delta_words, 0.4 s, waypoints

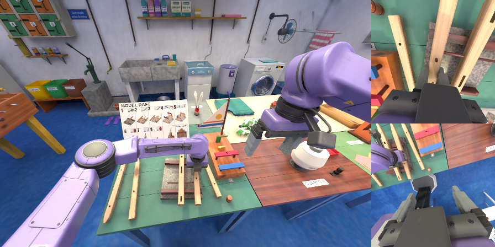R 229 278 222, 0 100 0, 100 0 4, 94. L 51 590 331, 0 100 0, -100 0 -1, 25. Base. Head -2 39. Camera 655, 0 63 77, 100 0 0

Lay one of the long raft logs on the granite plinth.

R right 0 L left 1 tipaway 0 open 10 B500500500
